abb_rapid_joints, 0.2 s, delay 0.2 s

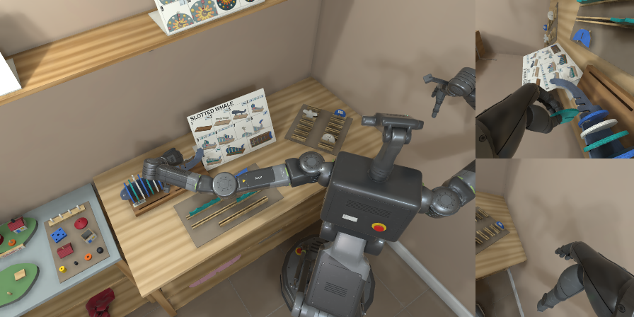R joints 116 39 -58 108 85 -115 65, 406 -156 459, 0 0 -100, 100 0 0, 96, tips 15 -12 123, 21 106 124, 4 106 125, -13 107 122, -28 104 102. L joints 107 125 -80 33 123 -94 -141, -15 830 186, 42 50 -76, -78 62 -3, 1, tips 15 -38 124, 25 -53 125, 7 -55 125, -10 -43 56, -22 -42 51. Torso joints 261. Base. Camera -738 172 1360, 56 26 -79, 37 -93 -4
T_ROB_R: MoveAbsJ [116.3,38.6,-58.0,107.8,85.4,-115.0,65.0], vmax, fine, tool0;
T_ROB_R: g_MoveTo 96.0;
T_ROB_R: Set_thumb [15.0,-12.0,123.1];
T_ROB_R: Set_index [21.1,105.6,124.2];
T_ROB_R: Set_middle [4.0,106.3,125.3];
T_ROB_R: Set_ring [-12.5,106.7,121.6];
T_ROB_R: Set_little [-28.1,104.4,102.2];
T_ROB_L: MoveAbsJ [106.8,124.6,-80.2,33.1,122.9,-93.7,-140.8], vmax, fine, tool0;
T_ROB_L: g_MoveTo 1.1;
T_ROB_L: Set_thumb [15.1,-37.6,124.4];
T_ROB_L: Set_index [24.5,-52.8,125.4];
T_ROB_L: Set_middle [6.8,-54.7,124.9];
T_ROB_L: Set_ring [-10.4,-42.7,55.7];
T_ROB_L: Set_little [-22.1,-42.4,50.7];
Set_torso [261.3];
Set_base [0.0,0.0,0.0];

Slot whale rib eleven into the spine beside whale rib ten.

T_ROB_R: MoveAbsJ [116.4,38.5,-58.0,107.7,85.4,-115.0,65.0], vmax, fine, tool0;
T_ROB_R: Set_thumb [14.9,-12.0,123.1];
T_ROB_L: MoveAbsJ [107.7,124.4,-81.3,32.6,122.6,-93.5,-141.4], vmax, fine, tool0;
T_ROB_L: g_MoveTo 0.0;
T_ROB_L: Set_thumb [18.6,-51.6,119.5];
T_ROB_L: Set_index [21.5,-42.8,121.4];
T_ROB_L: Set_middle [6.0,-48.4,121.7];
T_ROB_L: Set_ring [-10.6,-42.9,55.5];
T_ROB_L: Set_little [-21.7,-42.4,50.6];
Set_base [0.1,-0.1,0.0];
